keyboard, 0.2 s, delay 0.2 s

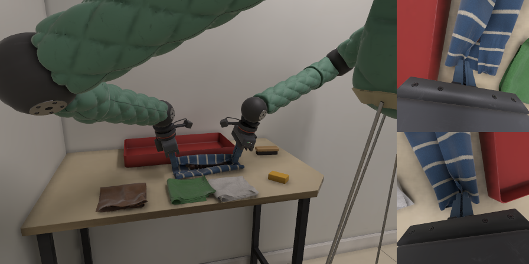R 138 388 979, -25 95 20, -20 -25 95, 2. L -88 388 932, 16 95 28, 27 24 -93, 2. Base. Camera 417, 0 28 96, 100 0 0

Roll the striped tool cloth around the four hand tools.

R> a2 f3 w2 k2 l2 x2 L> f4 w3 k3 j1 x2
